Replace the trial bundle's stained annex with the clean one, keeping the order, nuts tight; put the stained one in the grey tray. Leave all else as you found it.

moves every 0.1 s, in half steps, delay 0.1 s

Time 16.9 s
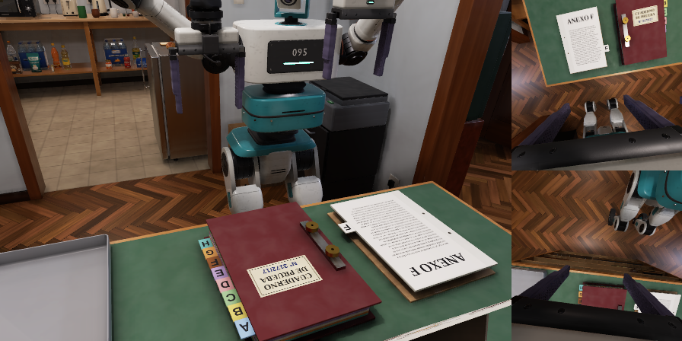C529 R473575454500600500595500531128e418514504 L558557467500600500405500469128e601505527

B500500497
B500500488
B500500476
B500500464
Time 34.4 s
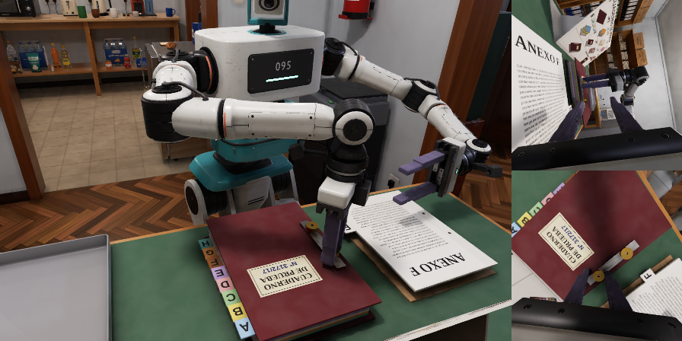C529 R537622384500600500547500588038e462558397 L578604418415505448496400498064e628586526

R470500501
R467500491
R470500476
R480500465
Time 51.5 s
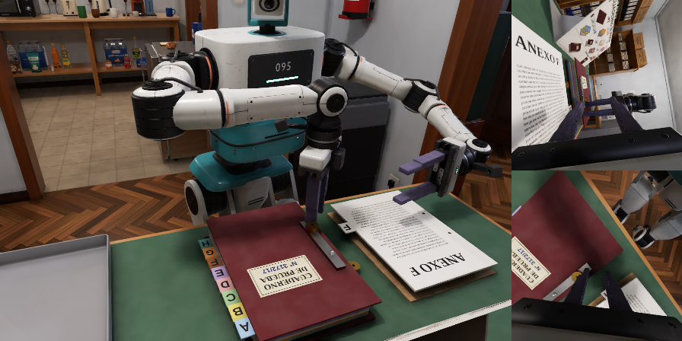C529 R533622415501600500546500589037e459557397 L579604418415505448496400498064e628586526

R476502471
R489502466
R502502466
R516500468
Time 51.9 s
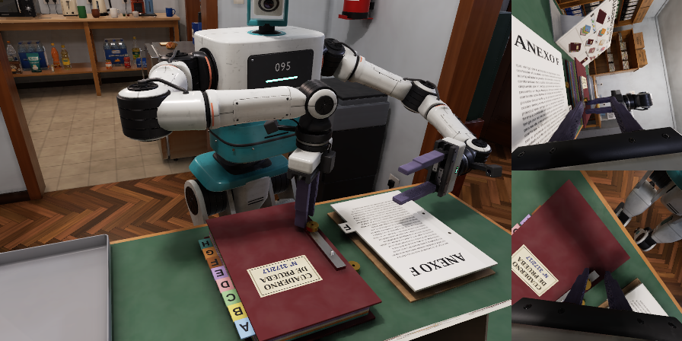C529 R527622410499600501546500589038e454557397 L578603418415505448496400498064e628587526

R530500473
R535500484
R534500489
R532500494
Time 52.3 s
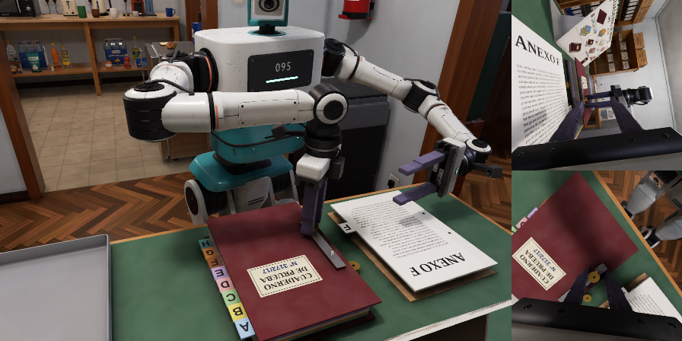C529 R532622405499600500547500588039e459557397 L578604418415505448496400498064e628587526

R535500504
R534500517
R527498531
R513500538
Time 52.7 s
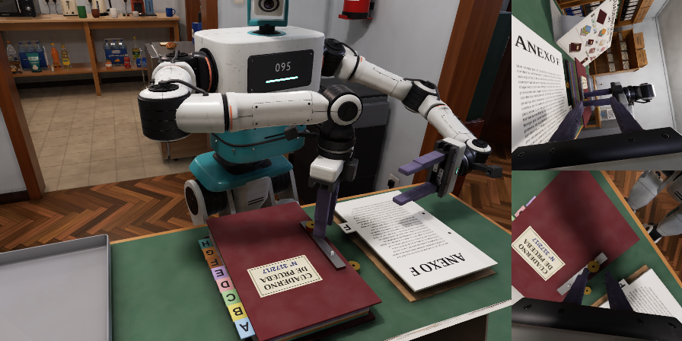C529 R538622405500600499546501589038e464557398 L579604417415505448496400497064e628587526

R497500532
R486500528
R474500525
R468500517
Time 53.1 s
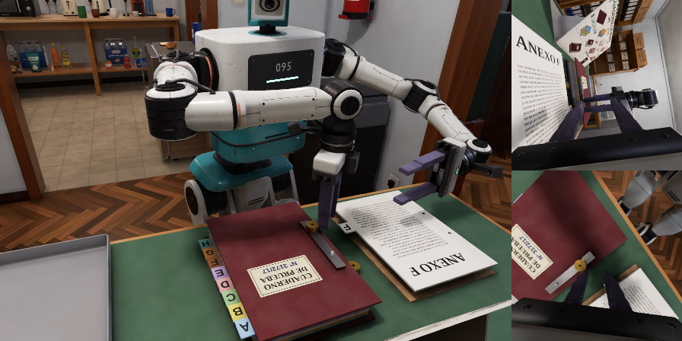C529 R539622411501600499546500589037e464557398 L579604418415505448496400498064e628587526

R470500511
R469502505
R468502497
R469502485
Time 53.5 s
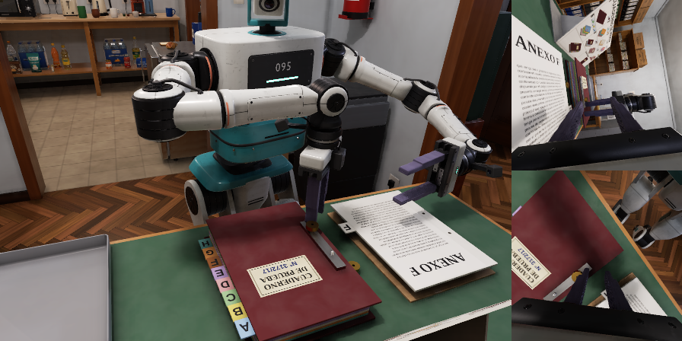C529 R532622415501600500546500589037e458557397 L579604418415505448496400498064e628587526

R476502471
R489502466
R502502466
R516500468
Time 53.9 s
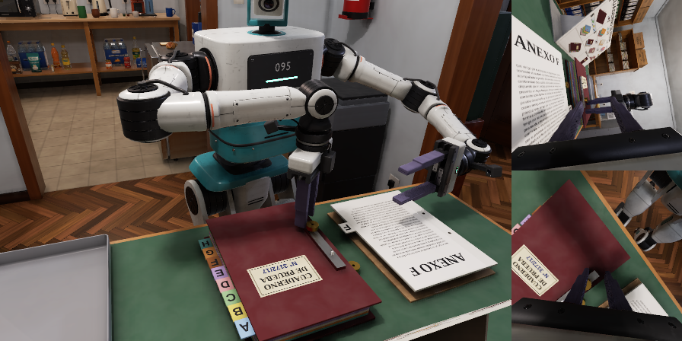C529 R527622410499600501546500589038e454558397 L578603418415505448496400498064e628587526

R530500475
R535500484
R533500490
R532500494
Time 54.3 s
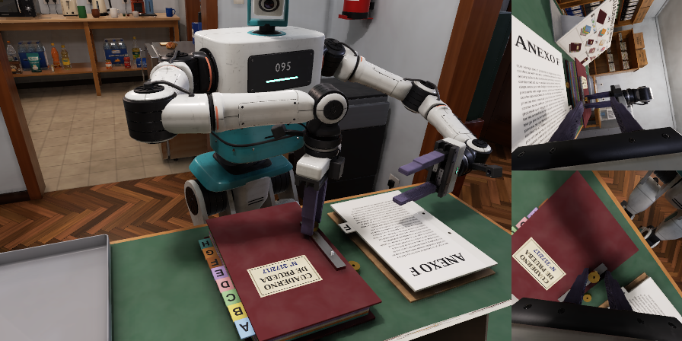C529 R532622405499600500547500588038e459558397 L578604418415505448496400498064e628587526

R535500504
R534500517
R527500531
R513500538
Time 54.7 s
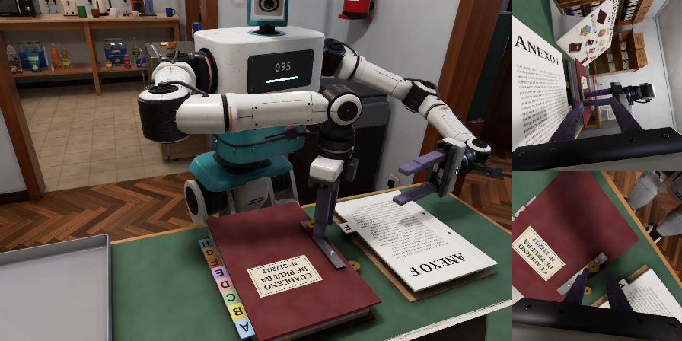C529 R538622405500600499546501589038e465558398 L579604417415505448496400497064e628587526

R498500534
R487500530
R474500525
R468502517
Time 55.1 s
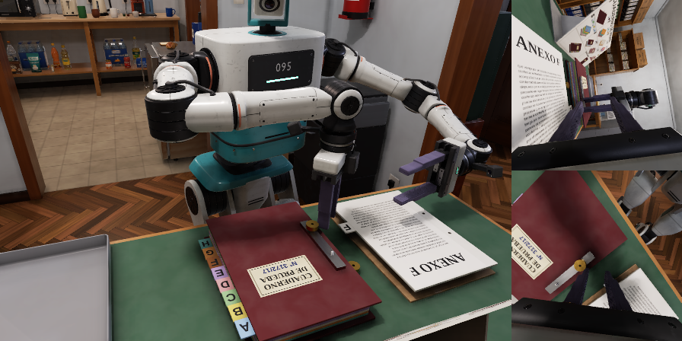C529 R538622412501600499546500589038e463558397 L579604418415505448496400498064e628587526

R468502512e472494497
R469502505
R470500496 L500500500
R471500485
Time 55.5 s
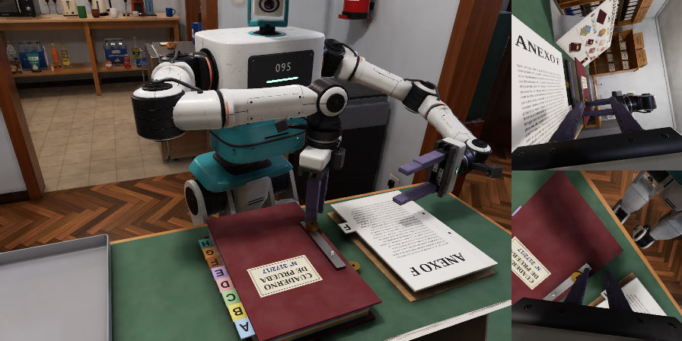C529 R532622415500600500546500589037e458557397 L578604418415505448496400498064e628587526

R479502472
R493500470
R504500470
R515500471
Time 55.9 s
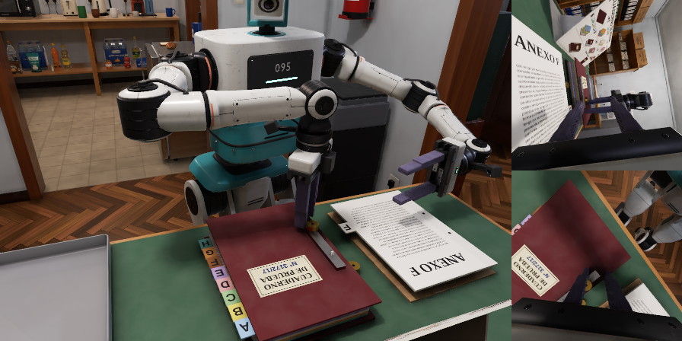C529 R527622410499600500546500589038e454557397 L578604418415505448496400498064e628587526

R528500479
R524498485
R509496487
R500496489
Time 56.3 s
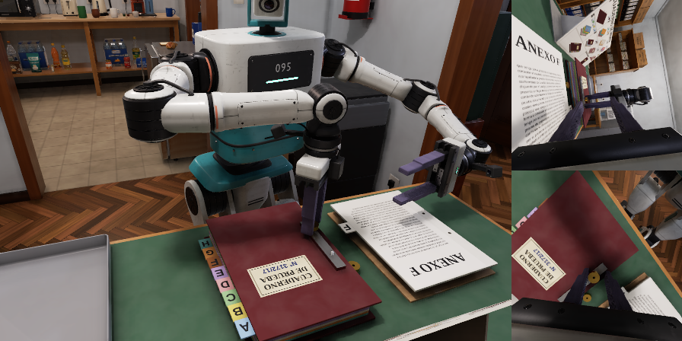C529 R531622405499600500546500589038e457557397 L578604418415505448496400498064e628587526

hold
hold
R500500500500500500478
hold
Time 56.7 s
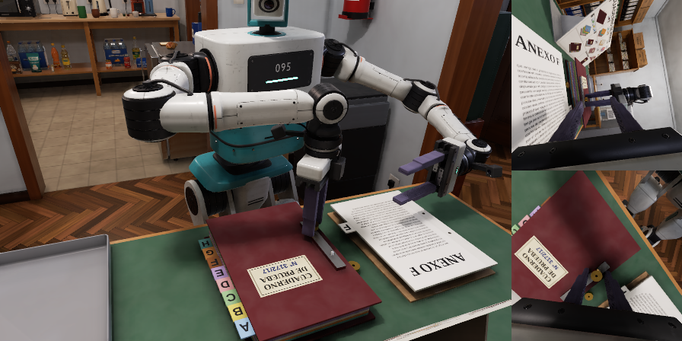C529 R531622404500600500546500589038e456557397 L578604418415505448496400498064e628587526

hold
hold
R502500499500498500500
R502498499500484500500
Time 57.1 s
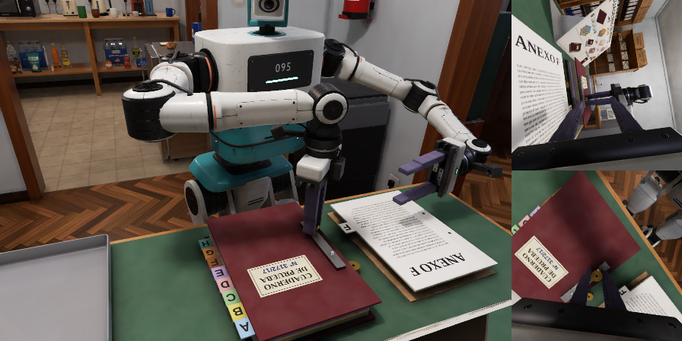C529 R531622404500600500546500589026e456557397 L578604418415505448496400498064e628587526

R500496500500472500500
R500496500500480500500
hold
hold
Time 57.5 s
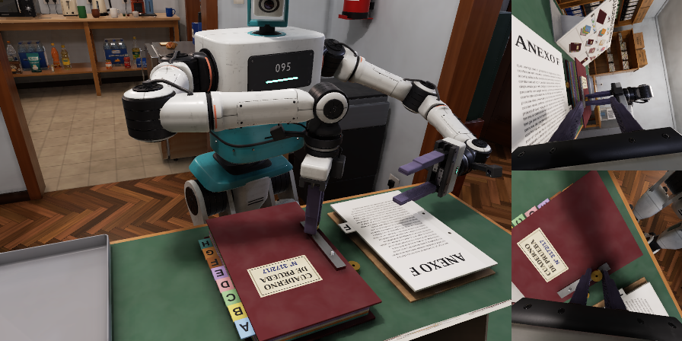C529 R531621404500600500534500594026e456557397 L578604418415505448496400498064e628587526

hold
R500496500500510500500
R500490500500522500500
R500484500500540500500
